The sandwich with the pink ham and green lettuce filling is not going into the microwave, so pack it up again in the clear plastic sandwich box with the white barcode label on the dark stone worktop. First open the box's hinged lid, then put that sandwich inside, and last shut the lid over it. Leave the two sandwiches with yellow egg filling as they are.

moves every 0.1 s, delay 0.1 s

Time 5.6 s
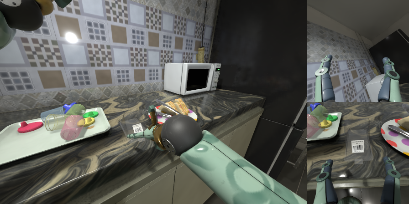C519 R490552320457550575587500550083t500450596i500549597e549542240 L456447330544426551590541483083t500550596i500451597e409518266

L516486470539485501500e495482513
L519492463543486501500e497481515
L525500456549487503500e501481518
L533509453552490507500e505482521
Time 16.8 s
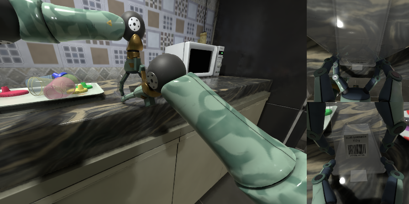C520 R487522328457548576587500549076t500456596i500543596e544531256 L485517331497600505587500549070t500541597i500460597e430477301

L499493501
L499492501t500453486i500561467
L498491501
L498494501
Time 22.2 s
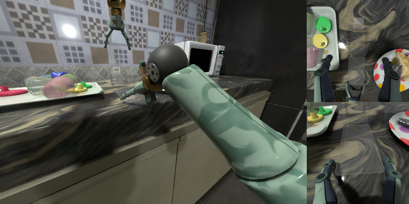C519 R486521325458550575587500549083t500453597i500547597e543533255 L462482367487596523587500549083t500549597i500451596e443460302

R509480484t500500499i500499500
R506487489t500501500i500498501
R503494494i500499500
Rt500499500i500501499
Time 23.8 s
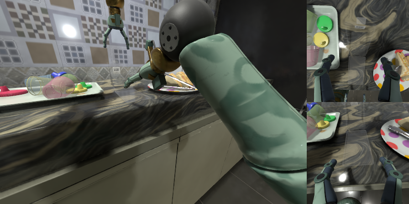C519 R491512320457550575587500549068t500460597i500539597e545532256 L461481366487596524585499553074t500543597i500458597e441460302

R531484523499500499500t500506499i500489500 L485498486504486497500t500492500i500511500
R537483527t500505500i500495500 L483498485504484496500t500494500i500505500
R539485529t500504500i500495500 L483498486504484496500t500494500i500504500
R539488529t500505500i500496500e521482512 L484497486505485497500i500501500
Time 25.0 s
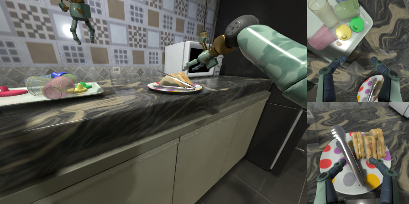C519 R536504356458553574587500549037t500475597i500523597e564513269 L438480350483593531530475592042t500529597i500476597e415465289

R517501511 L490498491503491498500
R509500505 L495499494501495499500
hold
L501499499
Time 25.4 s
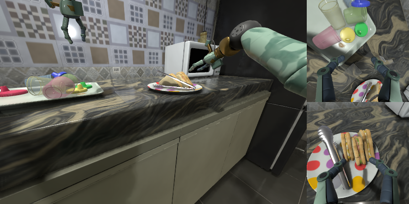C519 R542504361458553574587500549039t500475597i500525597e565508272 L434479347481593532518471594045t500529597i500472597e411467285

hold
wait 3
L501498499
hold
hold
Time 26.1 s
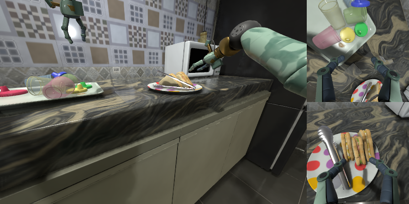C519 R542504361458553574587500549039t500475597i500525597e565508272 L434479348481593532519471594045t500529597i500472597e411466285

hold
R499502502
R496506507
R494510513500499500500
R493512517
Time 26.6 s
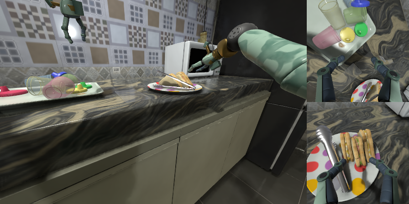C519 R541506363458553574587500549039t500475597i500525597e563507273 L434479348481593532519471594045t500529597i500472597e411466286

R492511516501499500500
R493509513
R494508510
R494506509
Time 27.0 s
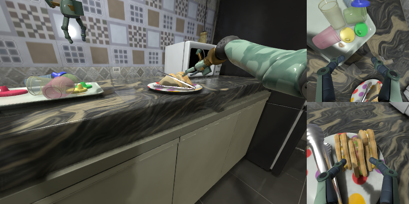C519 R538511370457553573586500551039t500475597i500525597e558503277 L434479348481593532519471594045t500529597i500472597e411466285

R495506507
R496504505
R498502502
hold
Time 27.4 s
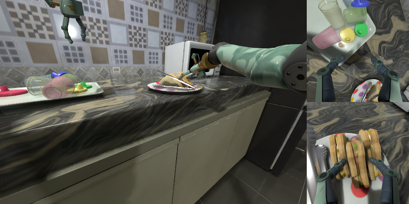C519 R535514374457553573586500551039t500475597i500525597e553499279 L434479348481593532519471594045t500529597i500472597e411466285

hold
hold
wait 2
R501498496
R501498495
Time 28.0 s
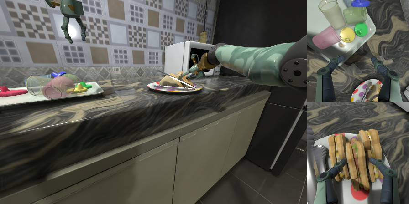C519 R535514375457553573586500551039t500475597i500525597e553498280 L434479348481593532519471594045t500529597i500472597e411466285

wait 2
R500499498
Rt500505500i500495500
hold
Rt500505500i500495500
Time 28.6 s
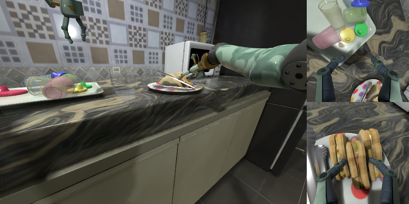C519 R535514374457553573586500551037t500476597i500524597e553499279 L434479348481593532519471594045t500529597i500472597e411466285

Rt500505500i500495500
Rt500502499i500497499
Rt500505499i500493499
hold
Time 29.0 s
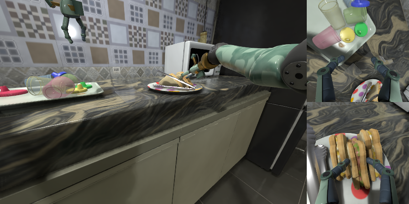C519 R535514374457553573586500551026t500481596i500518597e553499279 L434479348481593532519471594045t500529597i500472597e411466285

hold
Rt500504499i500495499
hold
Rt500504499
Ri500495499
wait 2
R501498497
R502497496t500502500i500497499
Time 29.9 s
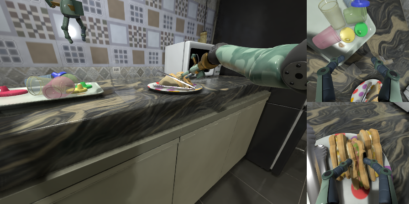C519 R535514374457553573586500551018t500485596i500514596e553499279 L434479348481593532519471594045t500529597i500472597e411466285

R503496493i500498499
R506496490i500499500
R508496488
R509498487t500501500
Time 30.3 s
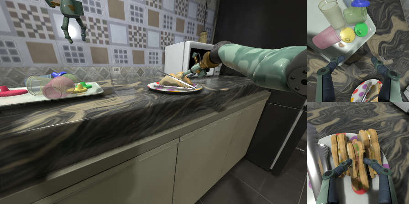C519 R537513372457553573586500551019t500485596i500514596e555501278 L434479348481593532519471594045t500529597i500472597e411466285

R509500487t500498500i500502500
R507500489
R504501493
R502501496
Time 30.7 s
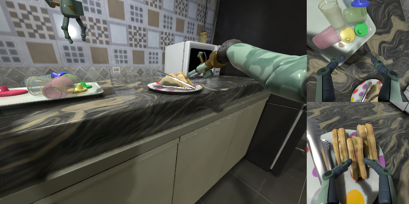C519 R540513368457553573586500551019t500485596i500515597e559506275 L434479348481593532519471594045t500529597i500472597e411466285

hold
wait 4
R501499499
hold
hold
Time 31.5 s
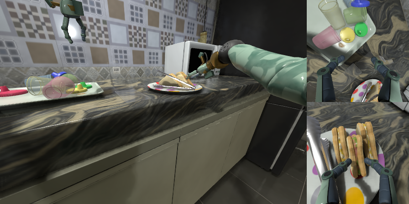C519 R540513367457553573586500551021t500484596i500516597e560507274 L434479348481593532519471594045t500529597i500472597e411466285

R500499498
hold
Rt500490500i500510500
hold
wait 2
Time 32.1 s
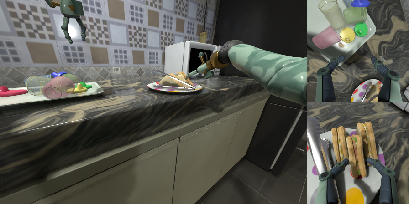C519 R540513368457553573586500551034t500477596i500522597e560507274 L434479348481593532519471594045t500529597i500472597e411466285

hold
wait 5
R500500499500499500500
R498500501500497500500
R497501504500496500500
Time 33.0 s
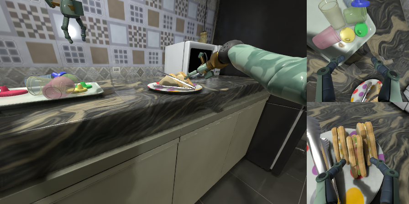C519 R540513368456553573586500552041t500474596i500525597e559506275 L434479348481593532519471594045t500529597i500472597e411466285

R496503506500495500500
R496503505500494500500
R497501504500495500500
R497500501500497500500
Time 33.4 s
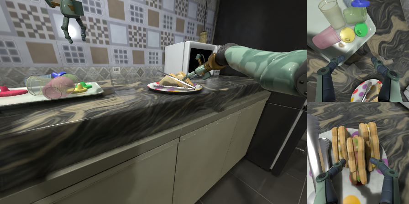C519 R538515371451553569582500557041t500474596i500525597e557501278 L434479348481593532519471594045t500529597i500472597e411466285

R499500499
hold
hold
hold
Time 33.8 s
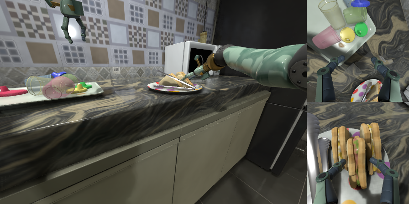C519 R538515372450553568580500560041t500474596i500525597e555499279 L434479348481593532519471594045t500529597i500472597e411466285

hold
R500499497
R500499496
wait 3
R499499499501501500500
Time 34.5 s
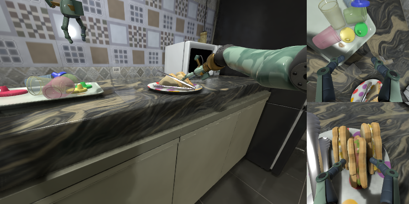C519 R538515371450553568580500560041t500474596i500525597e556500279 L434479348481593532519471594045t500529597i500472597e411466285

R498499500501503500500
R498499500500503500500
R499499500500503500500
R499499499
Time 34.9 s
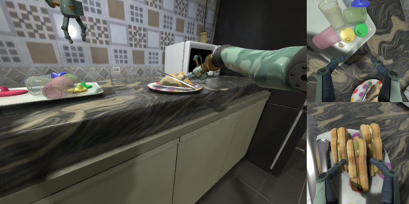C519 R537515372452553570582500557041t500474596i500525597e555500279 L434479348481593532519471594045t500529597i500472597e411466285

R500499498
hold
hold
Rt500506500i500494500
Rt500504500i500497500
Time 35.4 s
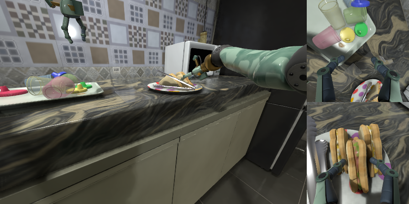C519 R537515373453553571583499556040t500474596i500525597e555500279 L434479348481593532519471594045t500529597i500472597e411466285

Rt500504500i500494500
Rt500505500i500495500
Ri500495500
Rt500505500i500495500
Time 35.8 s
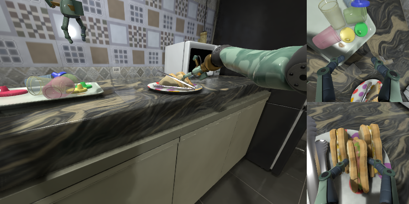C519 R537515373453553571583499556028t500481596i500519597e555500279 L434479348481593532519471594045t500529597i500472597e411466285

Rt500505500i500495500
Rt500504499i500494499
Rt500504499i500493498
Rt500504499
Rt500504499
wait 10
R501498496
R503498494
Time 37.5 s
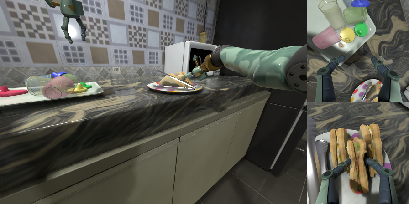C519 R537515373453553571583499556021t500484596i500515596e555500279 L434479348481593532519471594045t500529597i500472597e411466285

R505497493
R506497491
R506498490
R506499490
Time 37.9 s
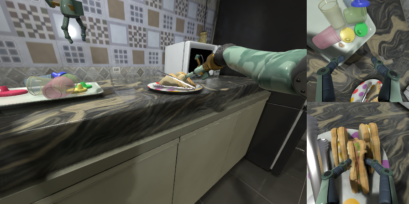C519 R538515371453553571583500556021t500484596i500515596e557502277 L434479348481593532519471594045t500529597i500472597e411466285

R505498492
R504498494t500503499i500496499
R502499496
R501499497
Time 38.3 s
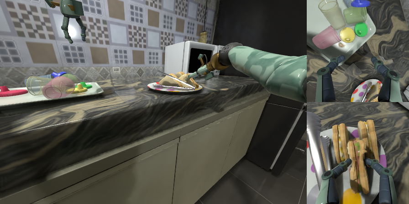C519 R540515368453553571583499556020t500484596i500515596e559505275 L434479348481593532519471594045t500529597i500472597e411466285

hold
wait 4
R501499499
hold
hold
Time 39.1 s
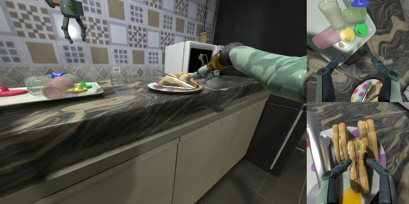C519 R541515368453553571583499556020t500484596i500515596e559505275 L434479348481593532519471594045t500529597i500472597e411466285

hold
Rt500502500i500497500
Rt500497500i500503500
Rt500492501i500509501
Rt500490500i500510500
hold
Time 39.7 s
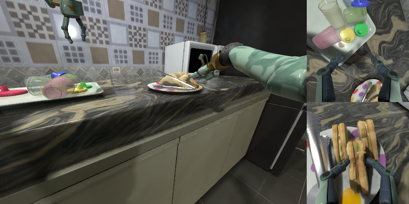C519 R541515368453553571583499556033t500477597i500521597e559505275 L434479348481593532519471594045t500529597i500472597e411466285

hold
Rt500499500i500502500
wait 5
R500499499
R498499501
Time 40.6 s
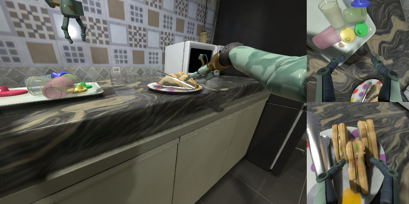C519 R541515368453553571583499556041t500474596i500526597e559505275 L434479348481593532519471594045t500529597i500472597e411466285

R497499504500499500500
R496500506500498500500
R496500505
R497499503
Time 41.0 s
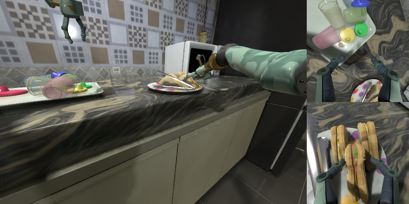C519 R539515371452553570582500557041t500474596i500526597e557501278 L434479348481593532519471594045t500529597i500472597e411466285

R499499501500499500500
hold
R500499498
hold
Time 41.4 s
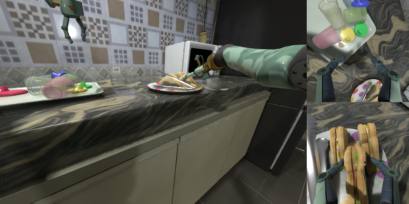C519 R538515372451553569581500558041t500474596i500526597e556499279 L434479348481593532519471594045t500529597i500472597e411466285

hold
R500498497501499501500t500512500i500489500
R499498497501497501500t500504499i500494499
R499499497500497500500t500503500i500496500
Rt500505500i500495500
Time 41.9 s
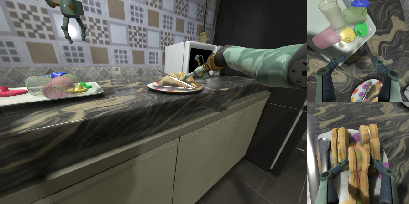C519 R538515372449552568580500560030t500479596i500520596e555499279 L434479348481593532519471594045t500529597i500472597e411466285

R500499497500499500500t500505500
Rt500505500
Rt500504499i500495499
Rt500505499i500493498
hold
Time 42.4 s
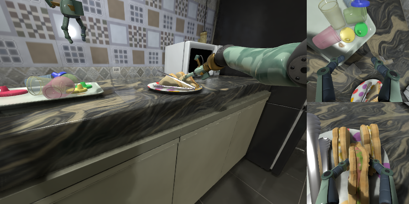C519 R538515372448553567579500561023t500483596i500517597e555498279 L434479348481593532519471594045t500529597i500472597e411466285

hold
Rt500504499
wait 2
R500498497i500495499
R500495497
R501490497
R501481497t500504499
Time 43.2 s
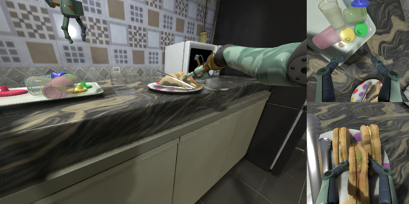C519 R538515372448553567579500561019t500485596i500514596e555498279 L434479348481593532519471594045t500529597i500472597e411466285

R500473497
R500466497
R500461497
R501462497
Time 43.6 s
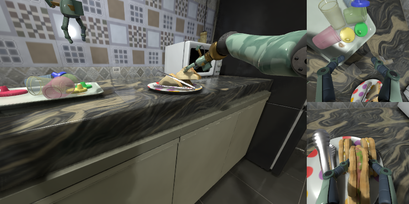C519 R538504372448553567579500561018t500485596i500514596e556494280 L434479348481593532519471594045t500529597i500472597e411466285

R501467497
R500477497
R500486497
R500492498i500496499
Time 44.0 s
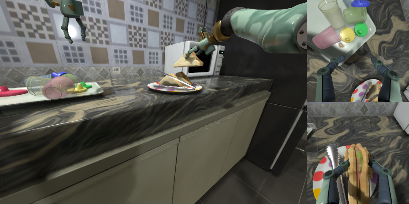C519 R538491372448553567579500561017t500486596i500514596e557487282 L434479348481593532519471594045t500529597i500472597e411466285

hold
R501499497
hold
Ri500496499
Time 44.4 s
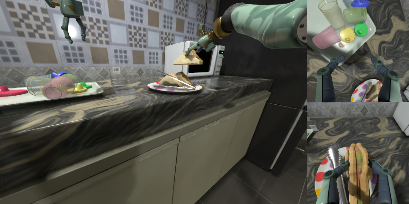C519 R538489372448553567579500561017t500486596i500513596e556485282 L434479348481593532519471594045t500529597i500472597e411466285

hold
hold
R500500497
hold
